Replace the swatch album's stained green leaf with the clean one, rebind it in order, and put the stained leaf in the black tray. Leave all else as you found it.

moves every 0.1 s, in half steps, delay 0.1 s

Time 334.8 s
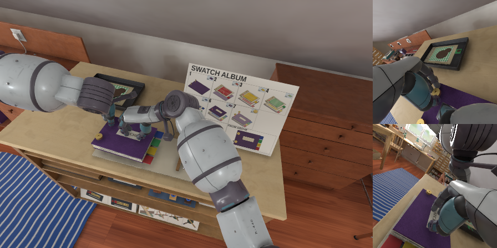C550 R459639352473596506407472524026t522535653i530581654m506581654e545613246 L433642369500600500556500417016t519461653i534424654m509426653e335574346

Lt505488497m500503499
L499502503500510500500t505487497i499507498
L500504504500548500500t505486496m500504498
L500504504500588500500t505485496i498508497e414474483
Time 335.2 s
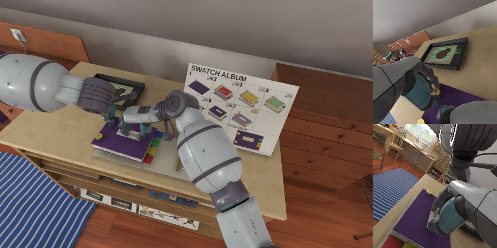C550 R459639352473596507407472524026t522535653i530581654m506581654e545613246 L433642369500600500549500413015t520460653i534423655m508426654e331573346

Rt499497500 L499504503499606498500
L499502503499608498500e393478468
L498504501499602498500t498486496i498511497
R501502502500500500500t499498501 L501502502500496500500e503502501
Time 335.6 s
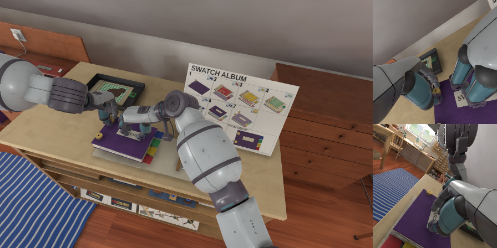C550 R459639352473596507407472524027t521534653i530581654m506581654e545613246 L433642370498600500475500403013t526459653i534422655m508428653e310568340

Lt495487496
hold
hold
hold
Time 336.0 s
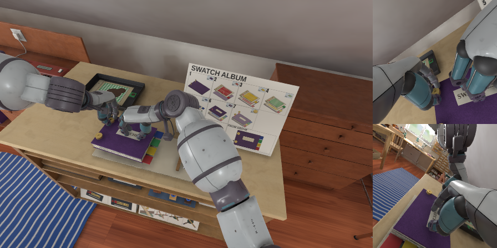C550 R459639352473596507407472524025t521536653i530581654m506581654e545612246 L433642370498600500486500401014t522459653i534423655m508427653e315569342

L501502502500498500500t500487496i499509497
Lt500494499i499504499m500501500
Rt500498500 L501502502500498500500t500501500i499500500m500499500
R501500502 L500500500500498500500i500499500
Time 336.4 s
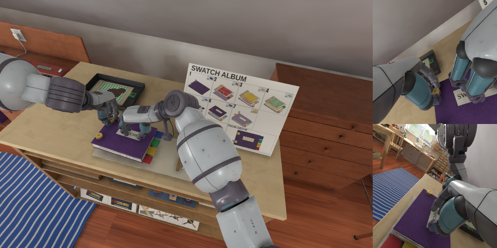C550 R459639352473596507407473524026t521535654i530581654m506581654e545612246 L433642370498600500487500401015t522460653i534423655m508427653e316569342

R501486502 L500486500i500499500m500499500
R503466501t500496500i500502500m500502500 L498466501i500501500
R512442493t500495500i500505500m500505500 L487440499t500500499i499500500e488468496
R527432483t500493500i500509500m500508500 L472428494t500504500i500496500m500495501e470462490
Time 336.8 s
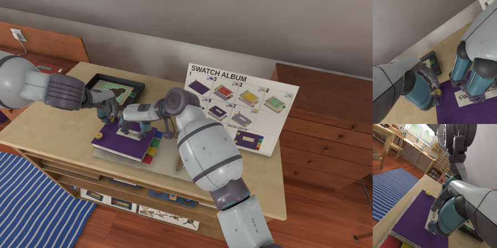C550 R460635352473596507407472524030t521532653i530582654m506582654e547610246 L433637370498600500487500401017t522460653i534422655m508425653e314566342

R553446472t500491500i500510500m500510500 L448436492t499508501i500493500m501490501e447468479
R574468463t500490500i500511500m500511500 L424452491t499511501i500490500m501487501e425478467
R582482458t501491500i500509500m500509500 L414460490t500512500i500490499m501487500e415482459
R584484457 L411464490t500512500i500489500m500488501e415486454
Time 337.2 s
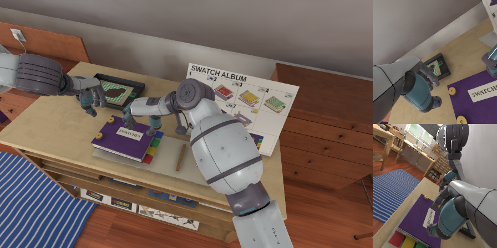C550 R473624345473596507407472524052t521522654i530594655m505594654e554604236 L420624369498600501487501401035t521469654i534414655m509414654e299560335

R586484456 L415464489t500512500i500489500m500488500e421488453
R587484458t500499500 L425468490t500512500i500489500m500489500e429490455
R587482458 L444474493t500510500i500491500m500491500
R587486458e524478445 L462484496
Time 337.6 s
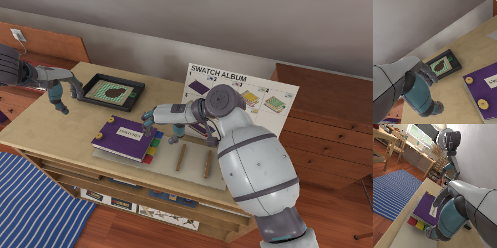C550 R491620336473596507407472524060t522518653i530598654m505598654e560601223 L402616367499600501487501401063t521483653i534400655m509400654e283558325

R587486458e523476446 L481492500
R587484458e520478450 L496498500498498501500
R581486459e518480453
R574486463e515480460 L501500502
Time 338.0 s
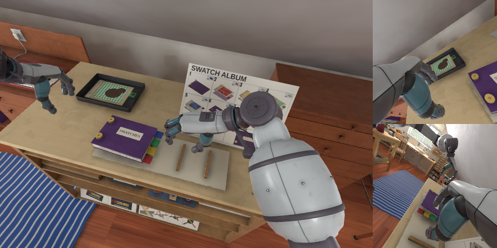C550 R510617326473596507407472524060t522517653i530598654m505598654e565596211 L399615366498600500488500401071t521488653i534396655m509396655e281558324

R556490472
R536492482
R518496491
hold
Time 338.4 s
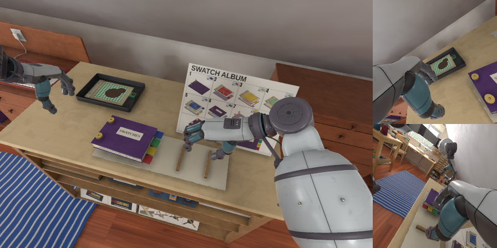C550 R521615320473596507407472524060t522517653i530598654m505598654e566594207 L399615366498600500488500401071t521488653i534396655m509396655e281558324

hold
hold
hold
hold
L501500497
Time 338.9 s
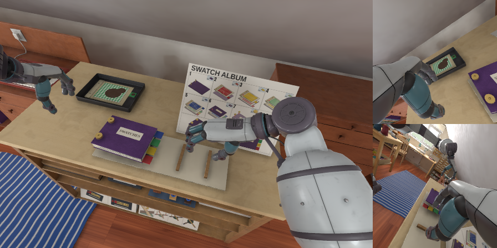C550 R521615320473596506407473524060t522517653i530598654m505598654e566594207 L399615366498600500488500401071t521488653i534396655m509396655e281558324

hold
hold
hold
hold
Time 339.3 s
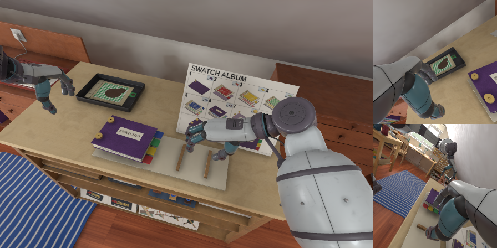C550 R521615320473596506407473524060t522517653i530598654m505598654e566594207 L399615366498600500488500401071t521488653i534396655m509396655e281558324

hold
hold
hold
hold
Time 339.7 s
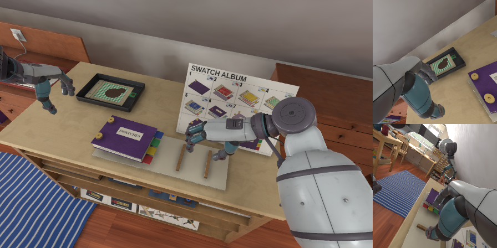C550 R521615320473596506407473524060t522517653i530598654m505598654e566594207 L399615366498600500488500401071t521488653i534396655m509396655e281558324

hold
hold
hold
hold
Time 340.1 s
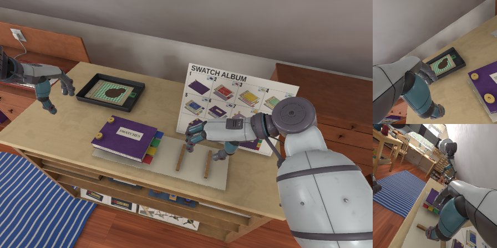C550 R521615320473596506407473524060t522517653i530598654m505598654e566594207 L399615366498600500488500401071t521488653i534396655m509396655e281558324

done
